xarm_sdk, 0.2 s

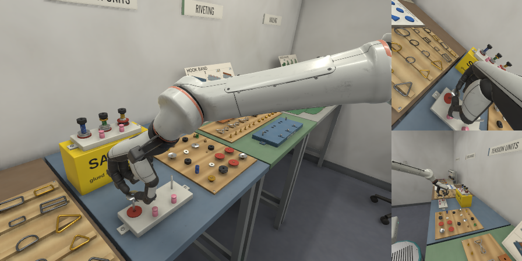R 673 45 61, 1 2 -100, 99 -11 0, 11, tips 24 42 155, 25 87 157, 9 61 103, -14 58 92, -30 56 83. Camera 369 363 441, 37 -83 -42, -90 -43 5
arm.set_servo_cartesian([673.0, 44.6, 61.0, 179.8, -1.2, 83.4])
arm.set_gripper_position(68)
arm.move_thumb(24.4, 41.9, 154.8)
arm.move_index(25.0, 86.7, 156.8)
arm.move_middle(8.6, 61.5, 103.3)
arm.move_ring(-14.0, 57.8, 91.9)
arm.move_little(-30.0, 55.9, 83.3)

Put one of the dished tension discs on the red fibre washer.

arm.set_servo_cartesian([673.0, 45.5, 54.1, 179.7, -1.4, 83.4])
arm.set_gripper_position(58)
arm.move_thumb(24.5, 42.8, 153.8)
arm.move_index(25.0, 84.5, 156.4)
arm.move_middle(8.4, 61.7, 103.8)
arm.move_ring(-14.1, 57.7, 91.9)
arm.move_little(-29.5, 56.0, 83.5)
